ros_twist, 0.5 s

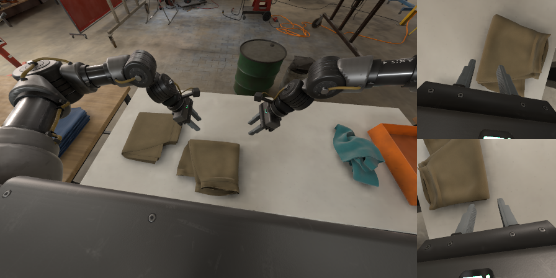R 500 -126 178, 2 43 -90, 100 3 4, 44. L 489 108 179, 7 -50 -86, -100 -8 -3, 44. Base. Head 8 58. Camera 118 8 658, 53 7 -85, 14 -99 0

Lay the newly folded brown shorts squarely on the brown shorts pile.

right_twist: {linear: {x: -0.027, y: 0.105, z: -0.071}, angular: {x: -0.59, y: 0.27, z: 0.09}}
right_gripper: {position: 0.068}
left_twist: {linear: {x: -0.018, y: 0.007, z: -0.068}, angular: {x: -0.06, y: 0.30, z: -0.17}}
left_gripper: {position: 0.067}
cmd_vel: {linear: {x: 0.000, y: 0.000}, angular: {z: 0.000}}
head: {pan: 0.00, tilt: 0.00}
